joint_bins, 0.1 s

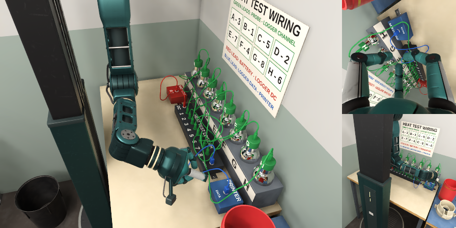R joints 97 1 95 67 -74 144, 232 -336 180, 68 12 -72, -48 82 -32, 24, tips 0 -25 144, 17 10 145, -14 8 141. Torso joints 815. Base. Camera 36 -748 797, 21 73 -65, 96 -26 1

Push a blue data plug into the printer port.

137 127 131 130 119 126 117 128 128 128 128 128 128 127 128 129 128 128 128 128
